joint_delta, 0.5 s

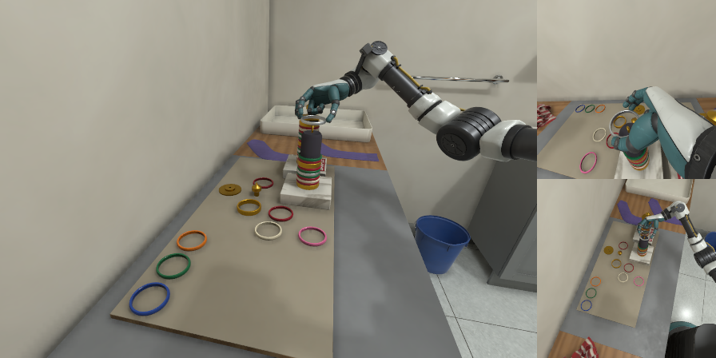R joints 69 61 54 89 -90 8, 549 -565 260, 22 75 -62, 97 -20 11, 63, tips 17 7 124, 23 84 126, 6 86 125, -10 41 62, -22 40 56. Torso joints 228. Base. Camera 577 180 438, 11 -88 -45, -99 -14 2

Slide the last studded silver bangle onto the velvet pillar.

R435513512544538481485t500503500i500499500m500497500r500500500l500500500 B500500500
